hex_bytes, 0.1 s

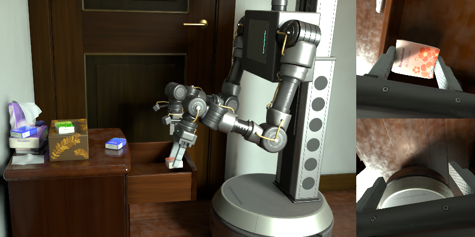R -1 573 1759, 0 100 0, -20 0 98, 110. L 0 532 1352, -32 94 -15, -21 9 97, 65. Camera 1092, 1 27 96, 100 -3 0

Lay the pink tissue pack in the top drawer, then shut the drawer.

8008008008008008000007B980B8BA7EE77C80668B
